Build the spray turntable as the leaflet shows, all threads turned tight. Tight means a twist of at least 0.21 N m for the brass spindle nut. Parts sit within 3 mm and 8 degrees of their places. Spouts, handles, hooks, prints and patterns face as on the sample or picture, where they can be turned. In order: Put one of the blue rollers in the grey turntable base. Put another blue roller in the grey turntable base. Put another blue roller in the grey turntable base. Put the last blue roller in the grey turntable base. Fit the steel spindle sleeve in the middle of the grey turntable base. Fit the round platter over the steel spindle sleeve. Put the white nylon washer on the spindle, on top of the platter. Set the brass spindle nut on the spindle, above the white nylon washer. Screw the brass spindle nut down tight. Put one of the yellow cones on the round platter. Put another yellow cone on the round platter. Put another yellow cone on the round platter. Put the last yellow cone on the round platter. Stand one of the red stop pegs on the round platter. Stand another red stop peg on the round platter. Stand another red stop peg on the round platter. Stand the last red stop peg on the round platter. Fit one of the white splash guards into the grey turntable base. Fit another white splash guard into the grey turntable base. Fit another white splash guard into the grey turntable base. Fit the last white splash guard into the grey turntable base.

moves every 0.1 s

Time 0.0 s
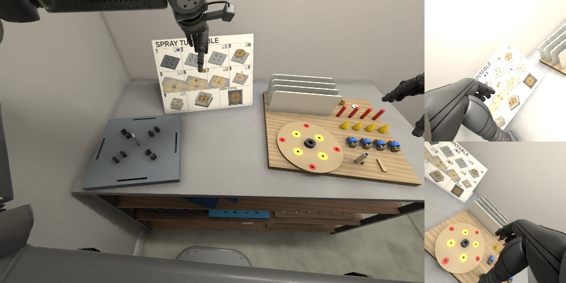C554 R598562314500600500506500600080t513490603i518589604m503590605r489590602l476588586e627529222 L493559364500600500494500400080t513510603i518411604m503410605r489410602l476412586e426512299 E504553

R499499499 L499499499
B500499504
B500495513
B500490525
B500485537
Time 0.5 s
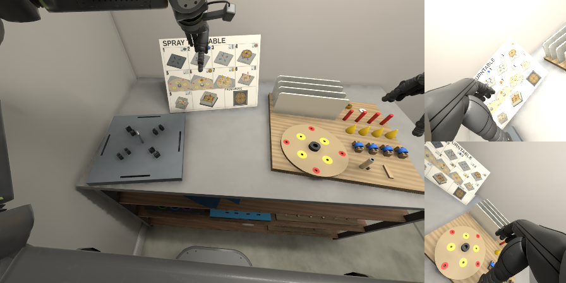C554 R598562314500600500506500600080t513490603i518589604m503590605r489590602l476588586e626529220 L493559364500600500494500400080t513510603i518411604m503410605r489410602l476412586e427512301 E504553

B501481548
B501477558
B502474565
L499500499 B502472571
B502471574
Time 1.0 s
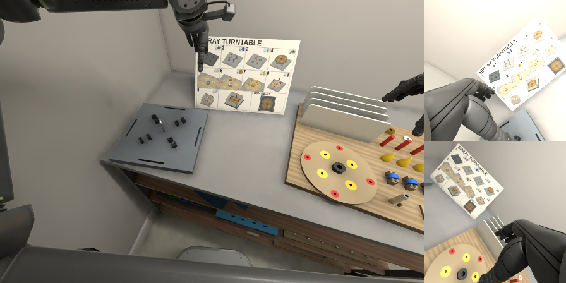C554 R598562314500600500506500600080t513490603i518589604m503590605r489590602l476588586e625529219 L493559364500600500494500400080t513510603i518411604m503410605r489410602l476412586e427513302 E504553

B502471575
B502472573
B502473569
B501475564
B501478557
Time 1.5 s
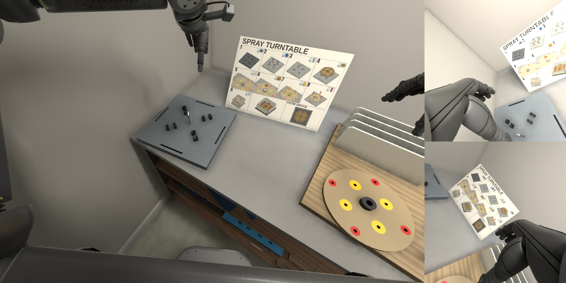C554 R598562314500600500506500600080t513490603i518589604m503590605r489590602l476588586e625529219 L492560364500600500494500400080t513510603i518411604m503410605r489410602l476412586e427513301 E504553

B501481547
R498499498 B500486536
B500491524
B500496512
hold
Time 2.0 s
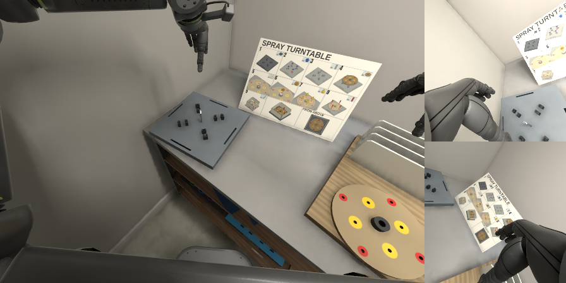C554 R597562314500600500506500600080t513490603i518589604m503590605r489590602l476588586e626529222 L492559364500600500494500400080t513510603i518411604m503410605r489410602l476412586e426513299 E504553

hold
hold
hold
hold
E488500
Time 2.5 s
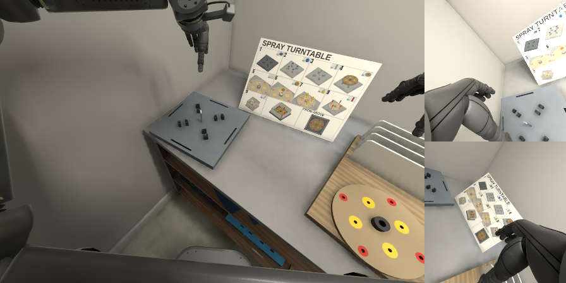C554 R597562314500600500506500600080t513490603i518589604m503590605r489590602l476588586e627529222 L492559364500600500494500400080t513510603i518411604m503410605r489410602l476412586e426512299 E504553

E462499
E429498
E402497
E390497
E398497
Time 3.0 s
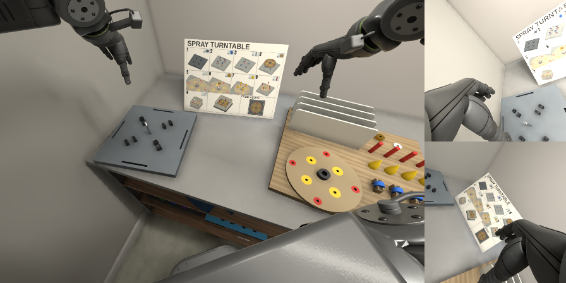C553 R554562346500600500464500593080t513490603i518589604m503590605r489590602l476588586e619529275 L437560348500600500537500407080t513510603i518411604m503410605r489410602l476412586e404513261 E480552

E424498
hold
hold
hold
hold
hold
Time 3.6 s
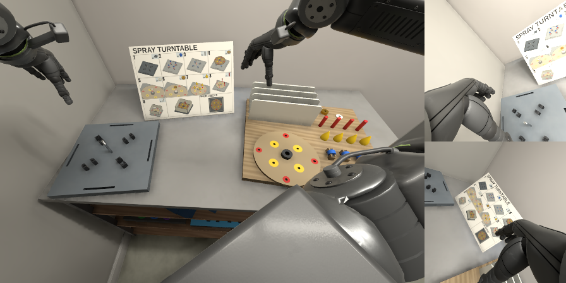C553 R529562354500600500445500584080t513490603i518589604m503590605r489590602l476588586e607529298 L415560332500600500555500416080t513510603i518411604m503410605r489410602l476412586e400513241 E468552

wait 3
Ri499500500m500490501r500495501l500499500
Ri497500500m500463490r500472498l501485506
Ri496500500m501451469r501448478l504459500
Ri496500500m502464462r502454460l506448478
Rm501484471r501475459l504464462
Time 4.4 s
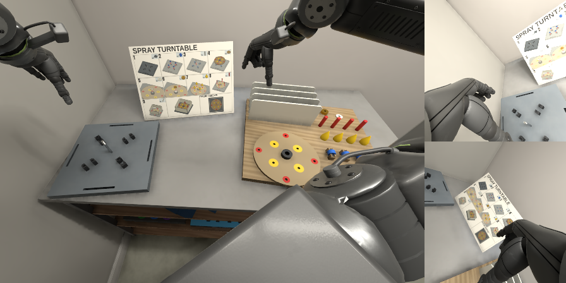C553 R529562354500600500445500584062t513490603i514589604m504541578r491539581l481546585e607529298 L415560332500600500555500416080t513510603i518411604m503410605r489410602l476412586e400513241 E468552

Rm501496488r501494475
Rm500498494l500500484
Rm500499496r500500496l501500496
R503500498500502500500t500505501i500491501m500500497l501500496 L497504495
R510501496500506501500t500510501i500485501 L493514488498501499500
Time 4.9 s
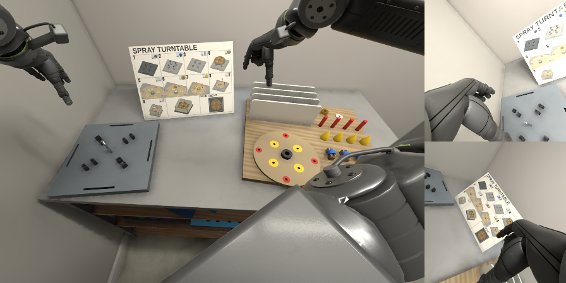C553 R529562354500600500446500584055t513492604i513583605m505537563r492533555l482533551e607529298 L414561331500600500555500416080t513510603i518411604m503410605r489410602l476412586e400513240 E468552

R519504494500510501500t500512501i500485501l500500498 L487527479496503498500
R527507492500515501500t500513500i500487500 L483540469494504496500
R532511491499518501500t500512500i500488500 L481548462493505495500e474522476
R536514491499520502500t500512500i500495500 L481553457492505495500e475522473
R538515491499521502500t500510500i500495500 L483553454491506495500e476523471
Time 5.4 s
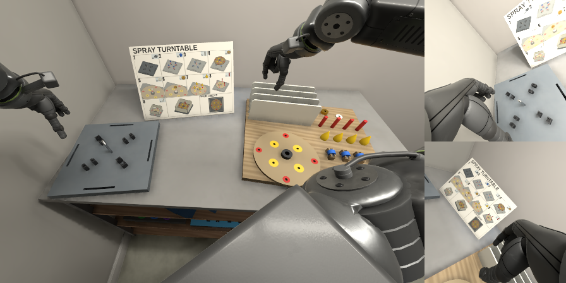C553 R541567352497600499466500594027t513511605i513565605m505537562r492534555l482533550e611524286 L408578318505599491549490414080t513510603i518411604m503410605r489410602l476412586e391520232 E468552

R539517491499521502500t500503500i500496500 L485553452491506495500e478524470
R539517491500521502500t500498500i500499500 L487552451491506495500e480524469
R538518491500521502500t500502500i500499500 L489552449491506495500
R538518491500521502500t500505499i500495499 L492551448490507496500
R538518491500521502500t500501500i500499500 L494550447490507496500
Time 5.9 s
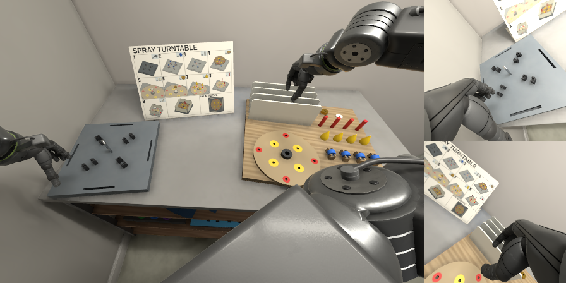C553 R555573350494600500492500600021t513515604i513562605m505537562r492534555l482533550e612520272 L404597300510597479541477412080t513510603i518411604m503410605r489410602l476412586e383530219 E468552

R539518491500521502500t500501500i500501500 L497549447490507496500e487530470
R539518491500522502500 L499549447490507496500e488531468
R539518491500522502500 L501549447490508497500e490533468
R538519490500522501500 L502550447491509497500e493535469
R539519490500521501500 L504550448491509497500e495534470
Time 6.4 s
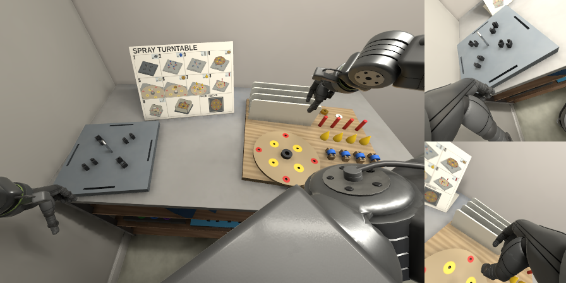C553 R572582347490599502526500597021t513516604i513563605m505537562r492534555l482533550e612518263 L404620276512593464529462412080t513510603i518411604m503410605r489410602l476412586e379543207 E468552

R539519491501521501500 L506551449492509497500e498533474
R539519491501521502500 L508553452493510498500e499530478
R539519491501521502500e500503491 L509556455494511499500e501531481
R539519491501521502500 L511559458495511499500e501529486
R539519491501522501500 L511561463497512500500e502530491
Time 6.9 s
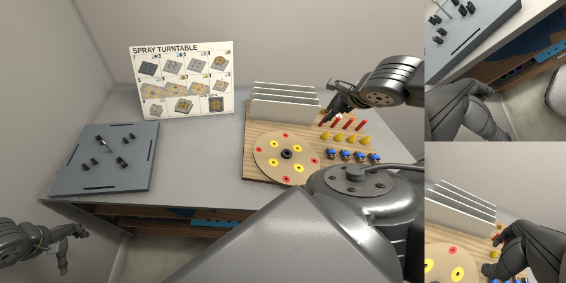C553 R588590344488599507553500585021t513516604i513563605m505537562r492534555l482533550e612519258 L407642258508589454515454413080t513510603i518411604m503410605r489410602l476412586e378556198 E468552

R538520491502522501500 L511563466499512500500e503531494
R538520491502522501500 L511564467500511500500
R538520491502521501500 L510565467500511500500
R539519491502521501500 L510565467500511500500e506533500
R539519491501521501500 L510564466500510500500
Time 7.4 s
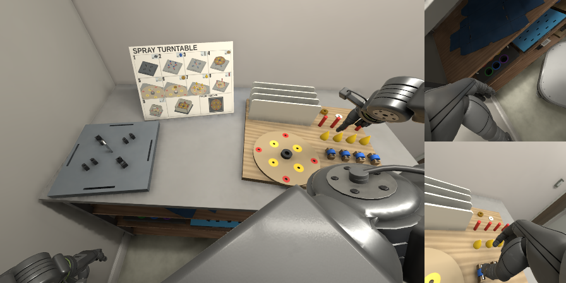C553 R604598341489599513576500565021t513516604i513563605m505537562r492534555l482533550e613522255 L411669245501588452501452412080t513510603i518411604m503410605r489410602l476412586e380568197 E468552

R538519491501521501500 L510563465501510500500
R538520491502521501500 L511563465501509500500
R538520491502522501500 L512562464501509500500
R538520491502522500500 L515561463500508500500
R538519491502522500500 L517560463500508500500
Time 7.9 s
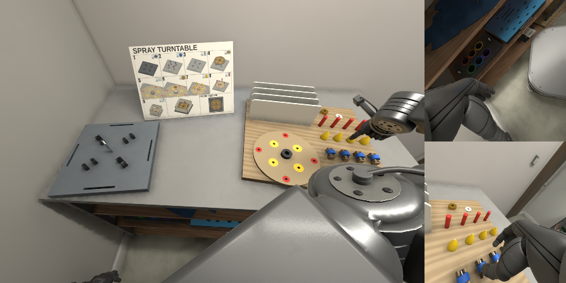C553 R618605339491598518591500542021t513516604i513563605m505537562r492534555l482533550e615527256 L415692232495588453491453412080t513510603i518411604m503410605r489410602l476412586e384583198 E468552

R538519491502521500500 L520560463500508500500
R538519491502521500500 L523559463501507500500
R538520491502521500500 L526558464501507500500
R537520491502521500500 L529557465501507500500e535545495
R537519491502521500500 L533556467500507500500
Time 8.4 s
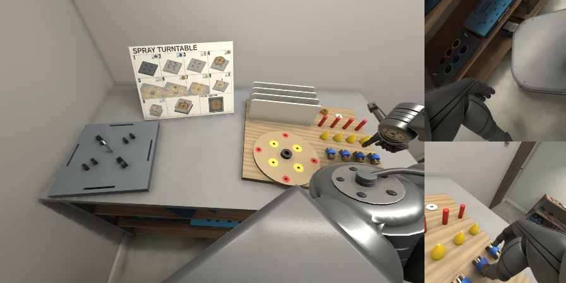C553 R635614336497597523599501511021t513516604i513563605m505537562r492534555l482533550e617532258 L425719217490588454481453414080t513510603i518411604m503410605r489410602l476412586e395601197 E468552

R535518492502521499500 L536555469500506500500
R533517492502519499500 L536550473500506500500
R527514494502516499500 L533542479
R520510495502512499500 L525530485501503500500
R511505497 L515517491
